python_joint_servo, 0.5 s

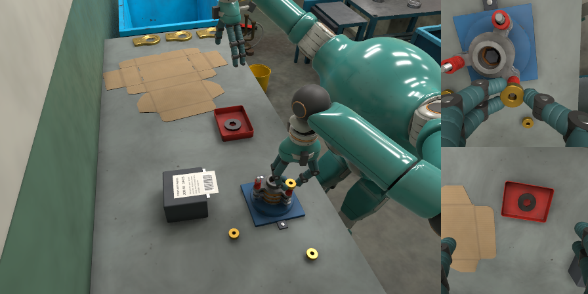R joints 150 87 -85 107 126 -109 -33, 400 -259 272, 0 0 -100, 0 100 0, 126, tips 0 -75 146, 12 74 147, -12 74 147. L joints 116 71 -62 118 -72 99 -126, 426 158 123, 1 0 -100, -92 38 -1, 17, tips 0 17 145, 12 -17 146, -12 -18 147. Torso joints 386. Base. Camera 778 530 715, -29 -66 -70, -91 42 -1
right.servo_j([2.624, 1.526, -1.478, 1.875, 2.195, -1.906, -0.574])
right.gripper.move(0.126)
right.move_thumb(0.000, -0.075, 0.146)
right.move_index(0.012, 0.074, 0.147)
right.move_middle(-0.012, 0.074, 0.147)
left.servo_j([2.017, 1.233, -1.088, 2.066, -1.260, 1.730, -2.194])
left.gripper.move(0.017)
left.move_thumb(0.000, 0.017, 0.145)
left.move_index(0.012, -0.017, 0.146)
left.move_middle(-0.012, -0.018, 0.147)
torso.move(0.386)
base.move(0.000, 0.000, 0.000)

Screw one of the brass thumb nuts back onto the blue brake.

right.servo_j([2.622, 1.526, -1.479, 1.876, 2.194, -1.904, -0.574])
left.servo_j([2.049, 1.245, -1.132, 2.066, -1.248, 1.704, -1.630])
left.gripper.move(0.030)
left.move_thumb(0.000, 0.025, 0.145)
left.move_index(0.012, -0.025, 0.147)
left.move_middle(-0.012, -0.023, 0.147)
